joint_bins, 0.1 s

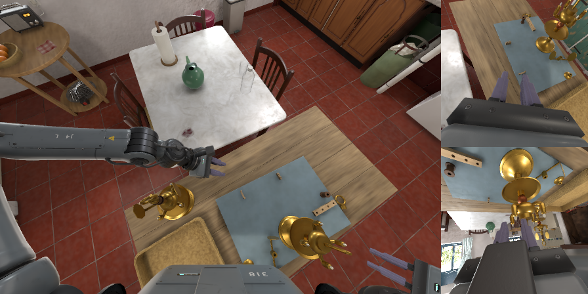R joints 15 135 -110 123 20 52 -151, 57 -477 302, 37 61 -70, -85 52 0, 29. L joints 105 40 -126 129 -18 3 -103, 340 -2 303, -6 -70 -71, -100 9 -1, 29. Torso joints 595. Base. Head 0 69. Camera 216 0 853, 36 0 -93, 0 -100 0

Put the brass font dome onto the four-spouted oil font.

128 128 128 128 128 128 128 78 128 128 128 128 128 128 128 78 128 127 129 127 128 128
